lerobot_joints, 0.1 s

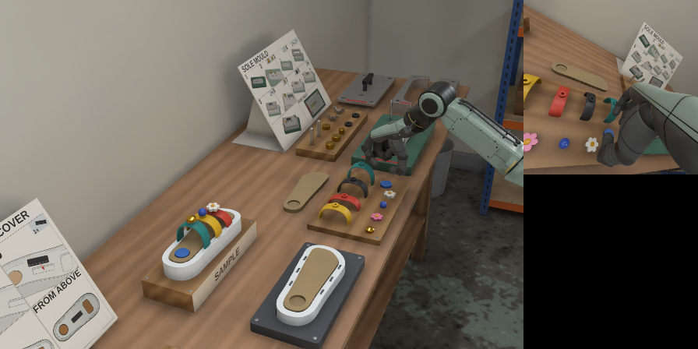R joints -3 -1 120 -7 -82 13, 549 22 84, 0 2 -100, 98 -18 0, 25, tips 22 26 128, 22 87 130, 8 52 90, -14 48 80. Torso joints 697. Base. Camera -124 1301 879, 57 -66 -49, -77 -64 -4
{"j1.pos": -3.3, "j2.pos": -1.5, "j3.pos": 120.0, "j4.pos": -7.1, "j5.pos": -82.3, "j6.pos": 12.8, "grip.pos": 22, "thumb_x.pos": 21.8, "thumb_y.pos": 25.7, "thumb_z.pos": 128.4, "index_x.pos": 22.1, "index_y.pos": 87.4, "index_z.pos": 130.0, "middle_x.pos": 8.0, "middle_y.pos": 52.1, "middle_z.pos": 89.9, "ring_x.pos": -13.7, "ring_y.pos": 48.4, "ring_z.pos": 80.0, "t1.pos": 697.1, "forward.pos": 0.0, "left.pos": 0.0, "turn_left.pos": 0.0}

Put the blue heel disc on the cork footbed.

{"j1.pos": -1.8, "j2.pos": -1.2, "j3.pos": 115.6, "j4.pos": -12.0, "j5.pos": -79.3, "j6.pos": 18.4, "grip.pos": 21, "thumb_x.pos": 22.0, "thumb_y.pos": 25.6, "thumb_z.pos": 128.9, "index_x.pos": 21.9, "index_y.pos": 87.3, "index_z.pos": 130.6, "middle_x.pos": 8.0, "middle_y.pos": 52.1, "middle_z.pos": 90.0, "ring_x.pos": -13.2, "ring_y.pos": 48.3, "ring_z.pos": 79.8, "t1.pos": 697.1, "forward.pos": -0.1, "left.pos": 0.0, "turn_left.pos": 0.0}
